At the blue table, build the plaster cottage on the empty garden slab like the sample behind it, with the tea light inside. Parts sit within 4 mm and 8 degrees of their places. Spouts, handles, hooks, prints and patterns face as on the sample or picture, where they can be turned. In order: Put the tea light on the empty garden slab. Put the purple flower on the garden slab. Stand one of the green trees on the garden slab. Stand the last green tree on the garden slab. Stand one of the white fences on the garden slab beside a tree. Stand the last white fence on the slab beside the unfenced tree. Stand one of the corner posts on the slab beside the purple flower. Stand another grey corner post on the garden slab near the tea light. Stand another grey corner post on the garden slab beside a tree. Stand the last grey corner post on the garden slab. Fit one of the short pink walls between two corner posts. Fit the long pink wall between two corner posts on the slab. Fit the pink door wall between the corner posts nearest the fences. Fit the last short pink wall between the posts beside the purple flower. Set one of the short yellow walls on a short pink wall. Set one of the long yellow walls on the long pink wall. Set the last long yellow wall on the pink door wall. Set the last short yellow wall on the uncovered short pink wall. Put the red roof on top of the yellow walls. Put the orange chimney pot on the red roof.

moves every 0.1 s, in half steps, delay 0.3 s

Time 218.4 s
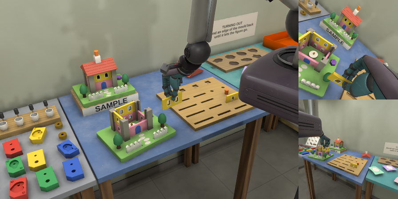C532 R512632468500600501447500585004t515536625i524554626m506556625r490541559l479541553e542494450

R395486467
R413500474500494500500
R433512480
R460520489
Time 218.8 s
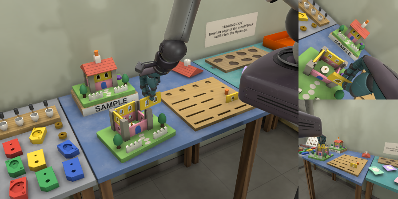C532 R493628462500600501443500582004t515536625i524554626m506556625r490541559l479541553e538493438

R482520495500498502500
R496514500e490514512
hold
hold
